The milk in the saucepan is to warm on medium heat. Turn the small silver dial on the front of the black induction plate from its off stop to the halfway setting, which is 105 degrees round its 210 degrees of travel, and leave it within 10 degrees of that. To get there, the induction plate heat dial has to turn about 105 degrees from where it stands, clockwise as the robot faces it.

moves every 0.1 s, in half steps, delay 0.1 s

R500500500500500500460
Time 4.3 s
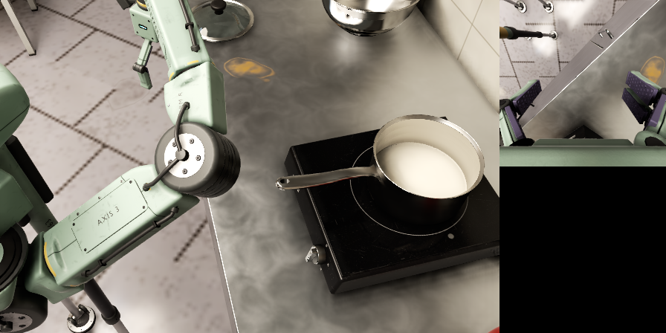C552 R454659436500600500553500585120e476631355

R510498494503492499460
R526494488508480497460
R544490477512464494460
R560486466513448491460
R569484457516438485460
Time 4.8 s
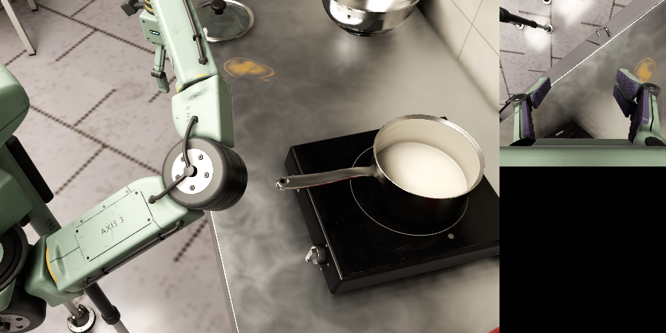C552 R460657432502600506536493593093e479633350

R574480451517432479460
R572478446515430474460e518514415
R571476443510430469460e505498405
R563478441505432465463e502502412
R560476438502432463500e504518422
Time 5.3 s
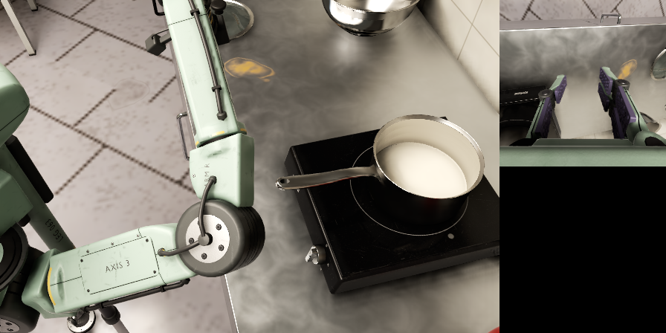C552 R479652419515596524473481594047e484638330

R556476438499434460500e494504415
R552476436495434458500e486500412
R546476435490438455500e487508423
R544476435486440454500e491520434
R538478434483440452500e483512428
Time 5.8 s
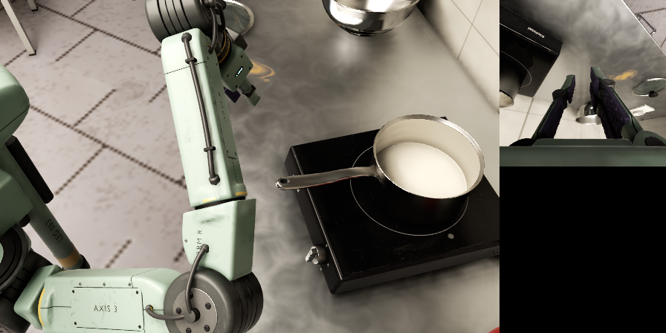C552 R493645402532588534422504562024e483640308

R532478433478442452500e470496419
R529478434475444450500e469498426
R525478437472446451500
R522480435468448452500
R517480435463452452500
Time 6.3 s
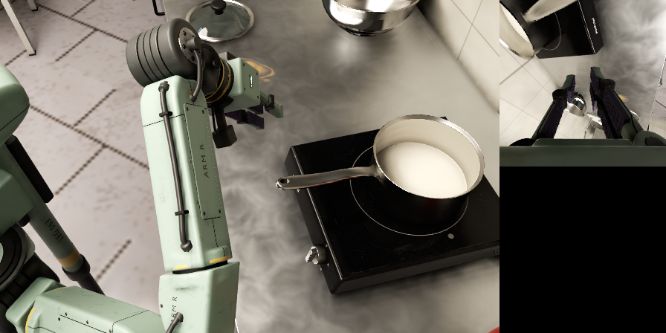C552 R500639385550578538414549513024e477643289

R512480437459454452500e472510447
R510482441456456453500e452492433
R508484442453456454500e447488435
R503484442451458455500e457500446
R501488445449460458500e468512456
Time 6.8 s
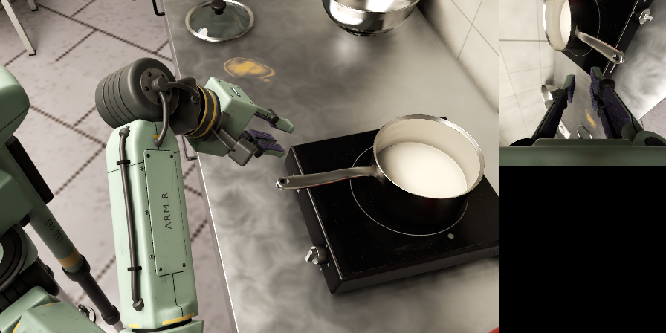C552 R503635369566566534447574458024e467644274

R500488445446462459500
R496490447445464461500
R494490451443468462500
R494494453440468463500
R491494454437470466500
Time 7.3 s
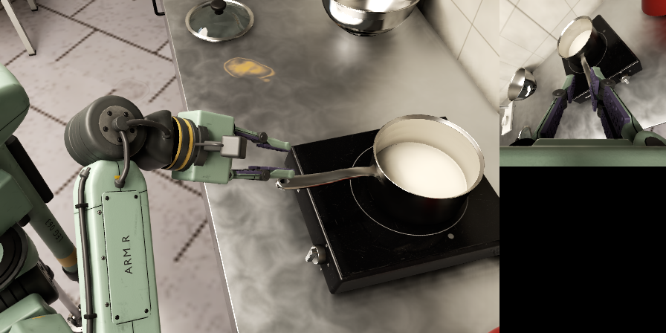C552 R502632355579555528493552415024e459648264

R490496460441472470500
R489498466446476474500
R491500472455482479500
R494500480465488486500
R496500489479492492500
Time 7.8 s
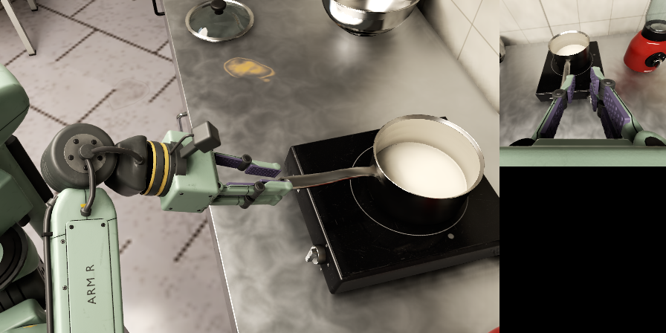C552 R500631346586547521520506402024e451650256

hold
hold
hold
R500502500
R500510500e495508497
R500522500e495520497
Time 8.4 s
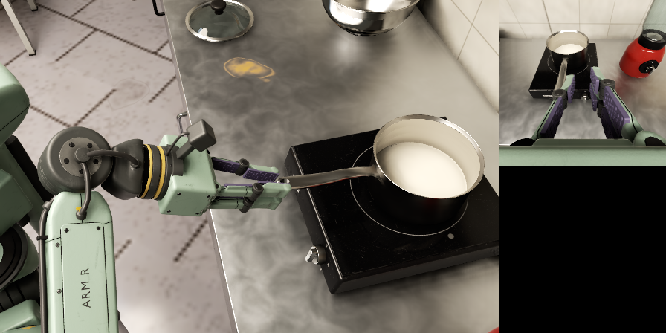C552 R499631345586547520523500403024e449650255

R500534500e498532499
R502542501e501540498
R500548500e499546497
R501550498e499548497
R501544498e500544500
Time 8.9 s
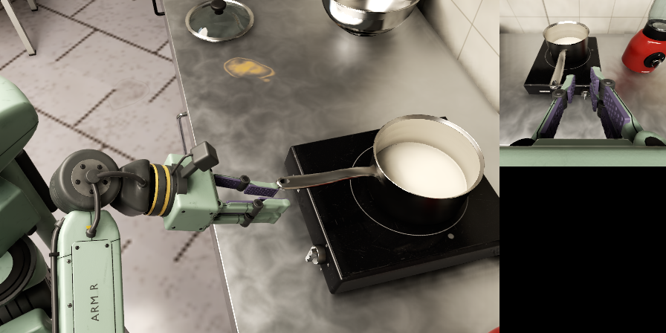C552 R499642345586547520523500403024e449658255

R500538500e500540500
R499540502e500540500
R500544500e500542500
R500542500e500540500
R500538500e500538500
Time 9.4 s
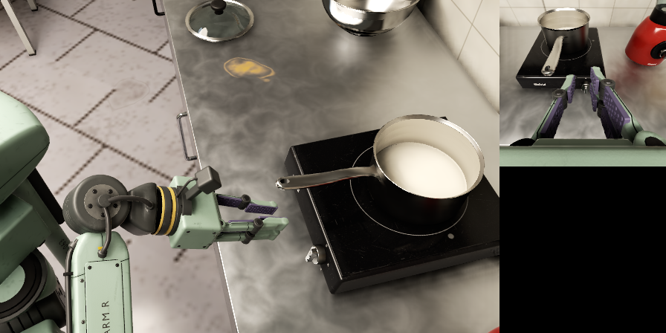C552 R500653345586547520523500403024e449670255

R500536500e500538500
R500536500e500538500
R500540500e500540500
R500542500e500542500
R500542500e500542500
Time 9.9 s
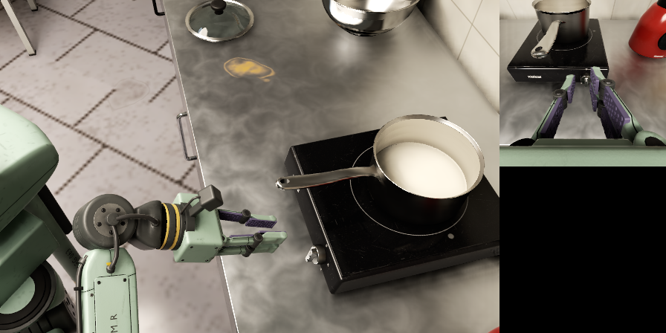C552 R500663345586547520523500403024e449680255

R500540500e500540500
R500540500e500540500
R500538500e500538500
R500540500e500540500
R500540500e500540500
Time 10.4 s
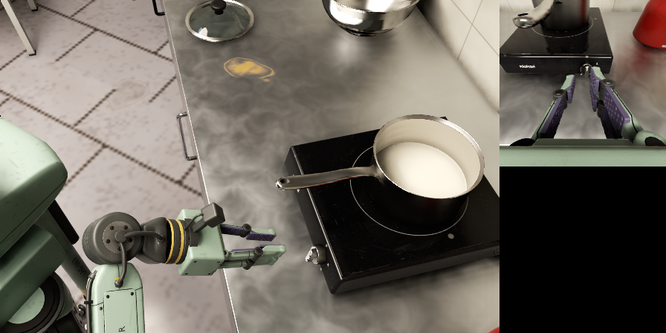C552 R499674345586547520523500403024e449690255

R500540500e500540500
R500536500e499538502
R500528500e501532503
R500516500e501520503
hold
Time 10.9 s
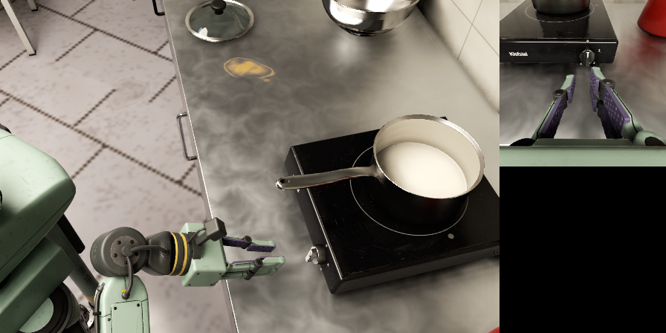C552 R500683345586547520523500403024e449700255

hold
hold
hold
hold
R518504500502500490500
R538506498505500480500
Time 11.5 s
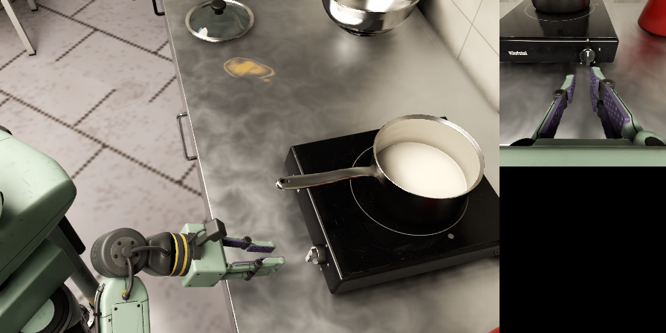C552 R500683345586547520523500403024e449701255

R552510498507502472500
R555508501506502468500
R547508504506500474500
R535508505504500482500
R523504507
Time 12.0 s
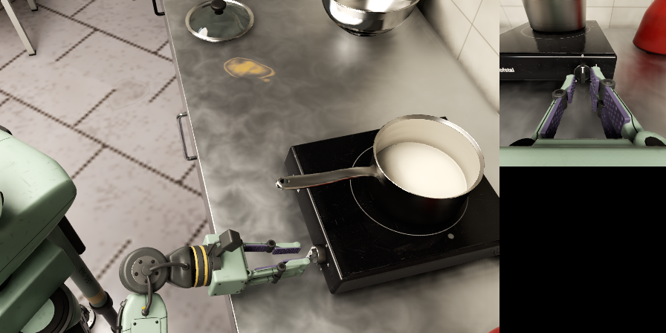C552 R511685345594526521522500402024e450713253

R518504504
R510502502
hold
R500500500
R500500500500500500476
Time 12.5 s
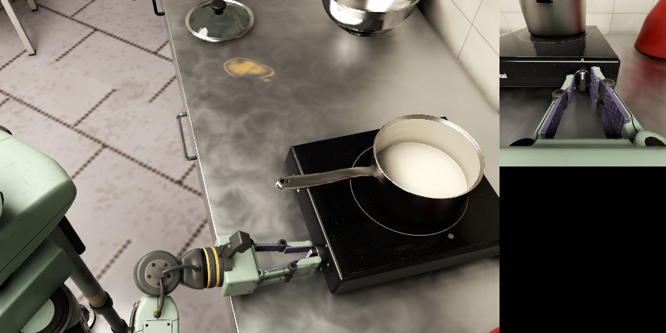C552 R515686346595522521522500402024e451715253

hold
hold
hold
hold
hold
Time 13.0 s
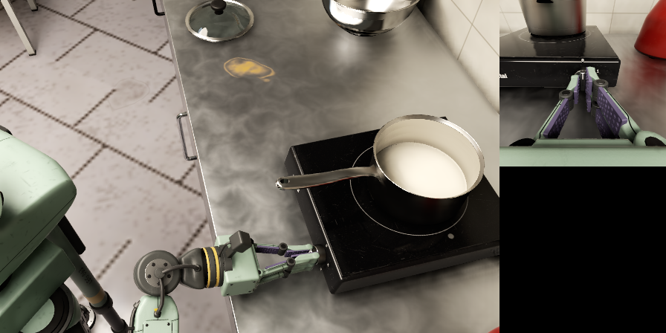C552 R515686346595522521522500402009e451715253

R500500500503500499500
R500500500516504503500
R500500500536508508500
R500500500558514512500
R501500498576518516500
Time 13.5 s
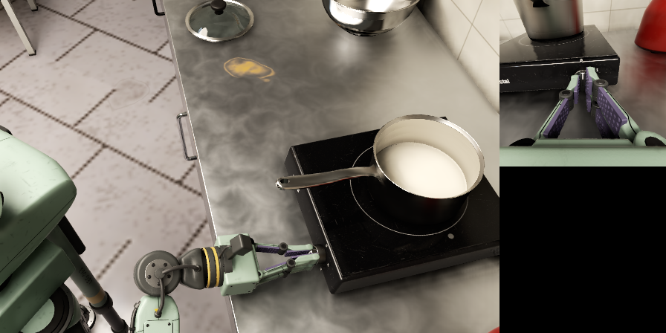C552 R515686346595522521519512403009e453717254

R501500498582518519500
R501500498585520518500
R501500498586520519500
R501500498584520520500
R501500498584520520500
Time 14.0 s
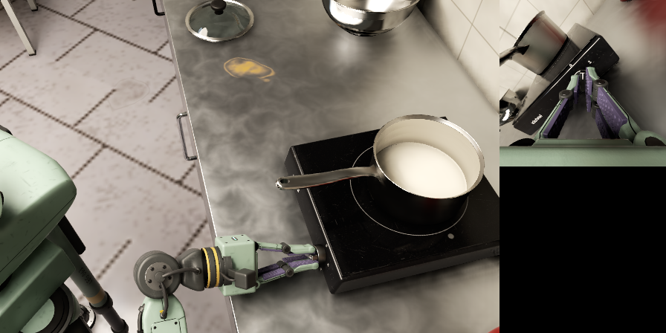C552 R515686346595522522498575434009e462728262

R501500498584520520500e525530527
R501500498580518518500e514520518
R499500497572516516500e504508506
R501502498556514513500e497496496
R499502497540510510500
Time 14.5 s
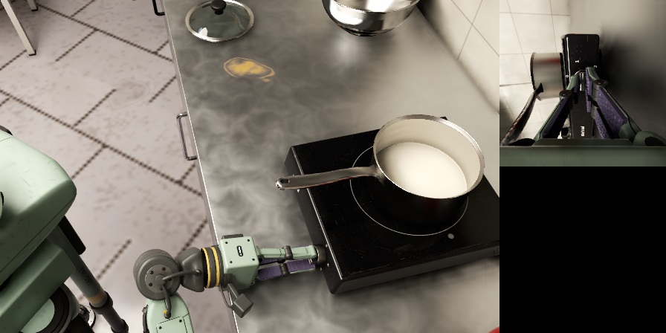C552 R515686346595522522477597501009e468735268

R501502498522506506500
hold
hold
R499502497499500502515
hold
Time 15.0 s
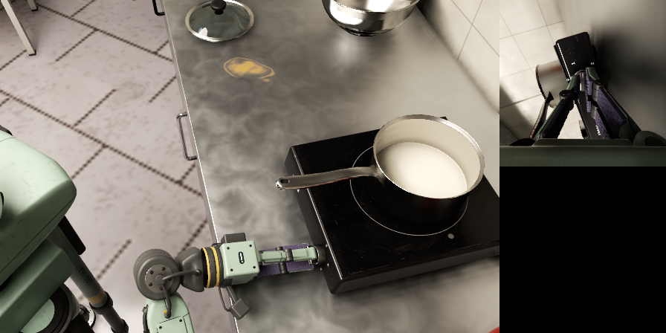C552 R515686346595522522474594521009e469735269

hold
R500500500498500499500
hold
hold
R499498502
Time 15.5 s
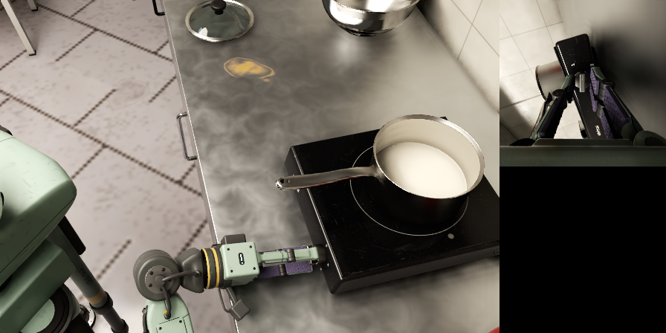C552 R515686346595522521473594521024e468735269

R487496499e488482483
R474490494e471458464
R459478489e459436452
R448466489500500500532e460432459
R446456488e459428465
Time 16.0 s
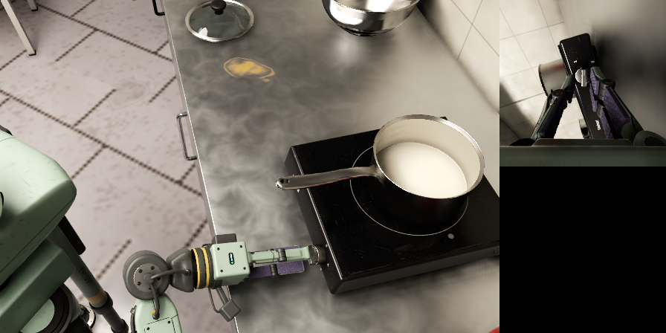C552 R510683345595522521474594521024e463727263

R450450490e462428473
R461450493e458430476
R471454495e460438481
R482462496e472456489
R488472497
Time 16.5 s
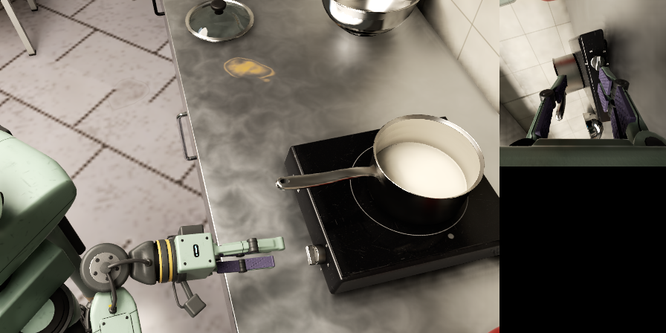C552 R499672342595522521474594521055e453709256

R495486497
hold
R500500500
hold
hold
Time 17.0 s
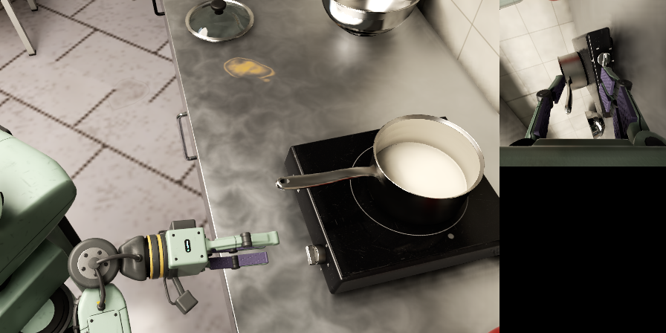C552 R497668342595522521474594521056e451706256

hold
hold
hold
hold
hold
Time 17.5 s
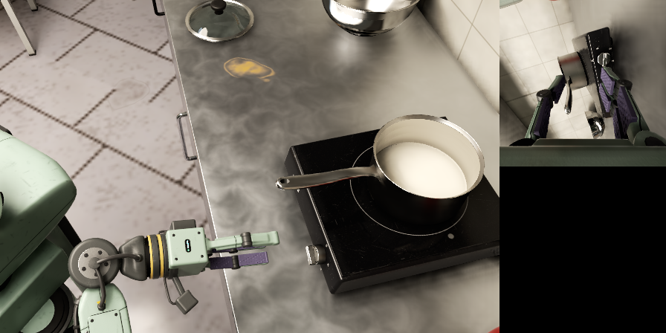C552 R497668342595522521474594521056e451706256

done
